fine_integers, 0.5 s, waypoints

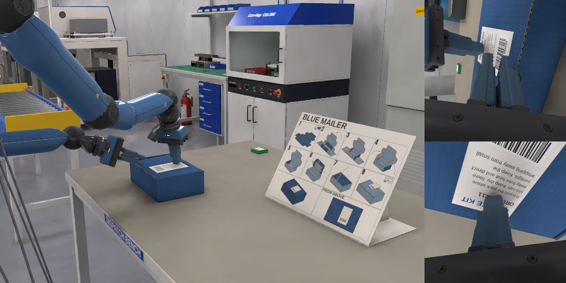R 613 126 897, 22 14 -97, -56 83 -1, 0. L 480 125 919, 88 -27 -39, -41 1 -91, 9. Base. Camera -45 -1250 1342, 49 84 -24, 86 -50 -1
61315,12590,89742,-8412,27618,1040,0,48007,12536,91887,-14096,17062,-12248,864,0,0,0

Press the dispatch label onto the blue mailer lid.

54771,12735,88893,-8630,27549,1067,31,48072,12542,91906,-14110,17101,-12252,932,9,6,0
